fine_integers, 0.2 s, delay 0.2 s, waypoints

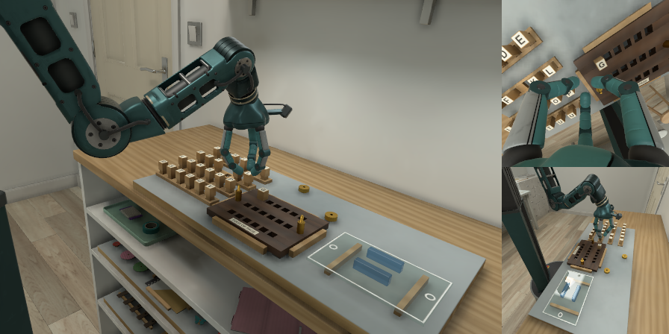R 338 -344 100, -9 -11 -99, -99 14 7, 22, tips 0 -20 151, 17 10 151, -16 9 151. Base. Camera -396 -437 402, 92 11 -37, 14 -99 6
33800,-34370,10044,19758,-22596,358,2214,0,-1970,15147,1688,975,15141,-1638,946,15115,0,0,0

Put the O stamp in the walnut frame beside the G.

37418,-27589,9084,19819,-22668,233,2478,0,-2119,15251,1846,1050,15227,-1794,1020,15206,-4,0,8
